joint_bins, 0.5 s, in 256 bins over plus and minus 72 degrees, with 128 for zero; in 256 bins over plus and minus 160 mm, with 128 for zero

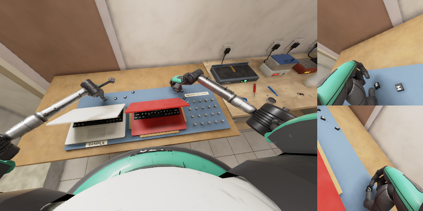R joints 34 36 -49 78 48 -45 0, 545 -175 891, 0 -1 -100, 88 48 0, 4, tips 18 32 107, 18 60 109, 6 44 64, -10 41 58, -22 41 52. L joints 38 47 -60 86 20 -64 78, 532 301 897, 1 0 -100, -86 -51 -1, 14, tips 17 -27 107, 17 -68 108, 6 -43 74, -10 -40 66, -21 -39 59. Torso joints 420. Base. Head -7 58. Camera 71 -8 1466, 53 -6 -85, -11 -99 0

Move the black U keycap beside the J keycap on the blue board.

112 126 141 147 71 96 213 0 128 128 128 128 128 128 128 128 128 128 128 128 128 128 128 130 129 126 128 129 128 129 37 128 128 128 128 128 128 128 128 128 128 128 128 128 128 128 128 128 128 128 128 128
